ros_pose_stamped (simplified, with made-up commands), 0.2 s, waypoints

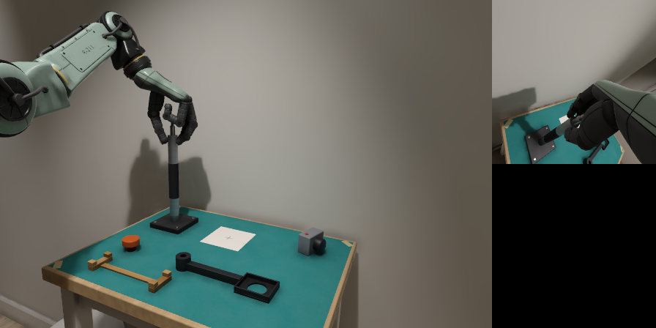R 673 53 231, 0 0 -100, 59 -81 0, 19, tips 19 37 148, 31 76 150, 8 74 149, -14 52 68. Camera 36 -457 347, 88 42 -22, 44 -90 3
pose: {position: {x: 0.6725, y: 0.0531, z: 0.2307}, orientation: {x: -0.952, y: -0.308, z: 0.002, w: 0.000}}
gripper: {position: 0.0186}
thumb: {thumb_x: 0.0190, thumb_y: 0.0373, thumb_z: 0.1484}
index: {index_x: 0.0308, index_y: 0.0758, index_z: 0.1497}
middle: {middle_x: 0.0076, middle_y: 0.0742, middle_z: 0.1489}
ring: {ring_x: -0.0137, ring_y: 0.0521, ring_z: 0.0677}

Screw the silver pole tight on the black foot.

pose: {position: {x: 0.6721, y: 0.0517, z: 0.2307}, orientation: {x: -0.882, y: -0.472, z: 0.002, w: 0.000}}
gripper: {position: 0.0227}
thumb: {thumb_x: 0.0190, thumb_y: 0.0353, thumb_z: 0.1484}
index: {index_x: 0.0308, index_y: 0.0784, index_z: 0.1496}
middle: {middle_x: 0.0076, middle_y: 0.0772, middle_z: 0.1489}
ring: {ring_x: -0.0137, ring_y: 0.0522, ring_z: 0.0677}
